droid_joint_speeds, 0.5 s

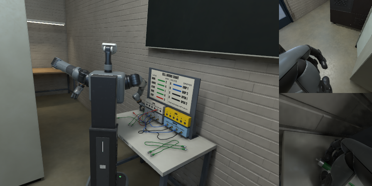R joints 73 30 -122 33 -87 65 -56, 633 -339 2, 6 1 -100, -10 -99 -2, 13, tips 17 26 108, 26 67 109, 6 44 75, -13 40 67. L joints 100 92 -123 110 -88 90 40, 373 417 223, 23 44 -87, 97 -4 24, 8, tips 17 -29 107, 25 -64 108, 6 -43 74, -13 -40 67. Torso joints 744. Base. Camera -1366 -245 807, 96 -1 -27, 0 -100 6

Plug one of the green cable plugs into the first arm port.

[0.00, 0.00, 0.00, 0.01, 0.00, 0.00, 0.00, 0.97, 0.000, 0.006, 0.000, -0.001, -0.016, 0.000, 0.000, 0.000, 0.000, 0.000, 0.000, 0.000, 0.00, 0.00, 0.00, 0.00, 0.00, 0.00, 0.00, 0.92, 0.000, 0.000, 0.000, 0.000, 0.000, 0.000, 0.000, 0.000, 0.000, 0.000, 0.000, 0.000, 0.000, 0.000, 0.000, 0.000]
